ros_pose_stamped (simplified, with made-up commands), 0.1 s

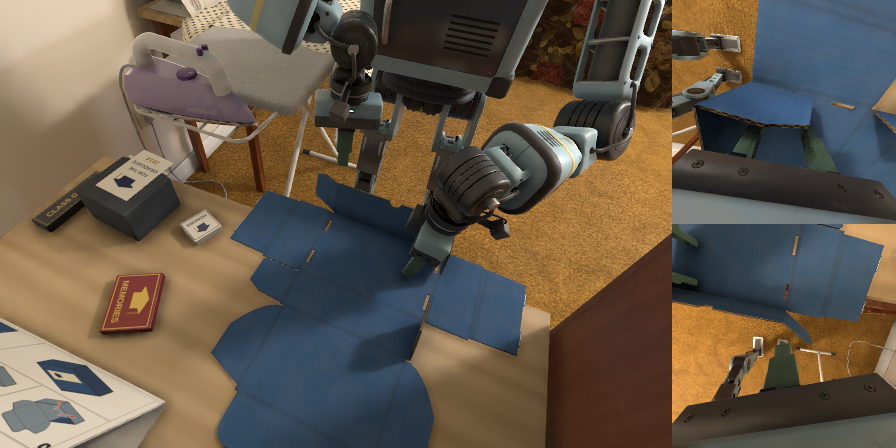R 323 -101 102, 14 2 -99, 33 -94 3, 0. L 439 78 21, -1 -17 -99, 100 -7 0, 50. Base. Camera 838 43 565, -60 -17 -78, -33 94 4
right_pose: {position: {x: 0.3233, y: -0.1012, z: 0.1021}, orientation: {x: 0.983, y: 0.170, z: 0.070, w: 0.002}}
right_gripper: {position: 0.0000}
left_pose: {position: {x: 0.4386, y: 0.0777, z: 0.0206}, orientation: {x: 0.731, y: 0.678, z: -0.061, w: 0.059}}
left_gripper: {position: 0.0502}
base: {forward: 0.0000, left: 0.0000, turn_left: 0.000}

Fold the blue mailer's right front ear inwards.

right_pose: {position: {x: 0.3076, y: -0.1088, z: 0.0696}, orientation: {x: 0.996, y: 0.039, z: 0.080, w: 0.009}}
right_gripper: {position: 0.0002}
left_pose: {position: {x: 0.4384, y: 0.0778, z: 0.0107}, orientation: {x: 0.731, y: 0.677, z: -0.061, w: 0.059}}
base: {forward: -0.0001, left: 0.0000, turn_left: 0.000}
